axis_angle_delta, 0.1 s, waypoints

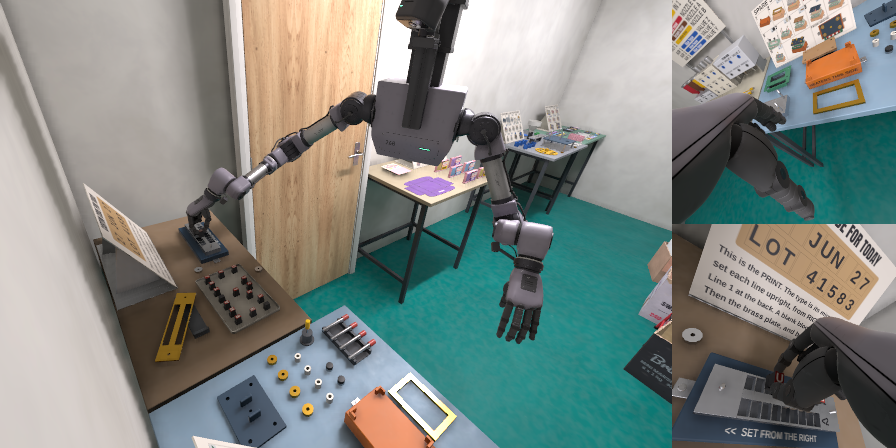R 410 -686 95, 0 0 -100, 71 -70 0, 4, tips 15 33 124, 21 59 125, 5 45 62, -12 42 56, -28 40 51. L 487 386 198, 0 0 -100, -100 0 0, 96, tips 15 12 123, 26 -105 124, 5 -106 125, -16 -106 122, -40 -102 103. Base. Camera 1214 162 795, -81 -29 -51, -38 92 8

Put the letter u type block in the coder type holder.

right position: -1.8 -3.0 -0.9; rotation: -0.01 0.06 1.00 1.6; gripper: 0.0; thumb: 0.2 0.8 -0.2; index: -0.1 -0.9 -0.3; middle: 0.0 0.0 0.0; ring: 0.0 0.0 0.0; little: 0.0 -0.1 0.1
left position: 0.0 0.0 0.0; rotation: 0.89 -0.30 0.34 0.1
base: -0.1 0.0 0.0
